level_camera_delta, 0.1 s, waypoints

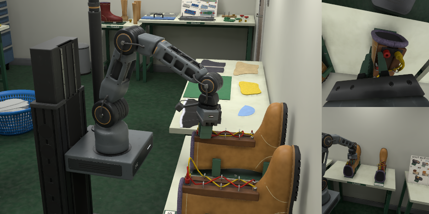R 156 635 1368, -8 100 -2, -16 1 99, 15. Base. Camera 799, 0 36 93, 100 0 0

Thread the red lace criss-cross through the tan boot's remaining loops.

R500499500500500500487 B500500500
